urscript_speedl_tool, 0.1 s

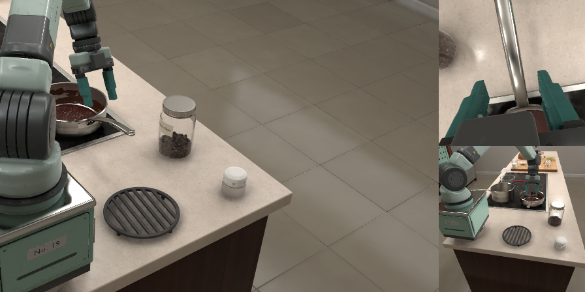R -195 847 1393, 31 88 -36, -76 0 -65, 60. Camera 1003, 7 56 82, 99 -13 0

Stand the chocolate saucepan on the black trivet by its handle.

speedl(in_tool([-0.015, 0.003, 0.048, 0.00, 0.00, 0.00]), a=5)
rq_move(92)
